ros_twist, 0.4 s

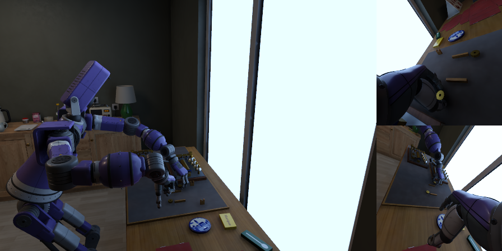R 471 -430 205, 0 0 -100, 54 84 0, 47, tips 15 4 124, 15 89 126, 7 43 74, -10 40 66. L 632 -39 28, 0 0 -100, -63 78 0, 27, tips 15 -26 125, 24 -69 125, 6 -68 125, -10 -41 66. Base. Camera 341 -1270 748, 26 93 -27, 96 -27 0

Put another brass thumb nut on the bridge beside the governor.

right_twist: {linear: {x: 0.000, y: 0.000, z: 0.000}, angular: {x: 0.00, y: 0.00, z: 0.00}}
right_gripper: {position: 0.047}
right_thumb: {thumb_x: 0.000, thumb_y: 0.000, thumb_z: 0.000}
right_index: {index_x: 0.000, index_y: 0.000, index_z: 0.000}
right_middle: {middle_x: 0.000, middle_y: 0.000, middle_z: 0.000}
right_ring: {ring_x: 0.000, ring_y: 0.000, ring_z: 0.000}
left_twist: {linear: {x: 0.000, y: 0.000, z: 0.000}, angular: {x: 0.00, y: 0.00, z: 0.00}}
left_gripper: {position: 0.015}
left_thumb: {thumb_x: 0.000, thumb_y: -0.006, thumb_z: 0.000}
left_index: {index_x: 0.000, index_y: 0.012, index_z: 0.000}
left_middle: {middle_x: 0.000, middle_y: 0.014, middle_z: 0.000}
left_ring: {ring_x: 0.000, ring_y: 0.000, ring_z: 0.000}
cmd_vel: {linear: {x: 0.000, y: 0.000}, angular: {z: 0.000}}
